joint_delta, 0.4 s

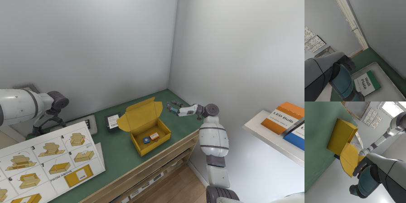R joints 26 13 20 101 99 -85 -151, 680 -250 1062, 86 51 1, -51 86 7, 32, tips 21 31 153, 30 84 154, 6 84 154. L joints 112 55 -124 86 74 -93 145, 672 552 958, 1 2 -100, 38 -92 -1, 92, tips 21 -2 153, 30 -114 155, 6 -115 155. Torso joints 539. Base. Camera 151 -15 1529, 77 -14 -62, -18 -98 0

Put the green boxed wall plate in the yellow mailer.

R499500500502500500501499t500500500i500500500 L458477508464496526504499t500500500i500501500m500501500 B500500500
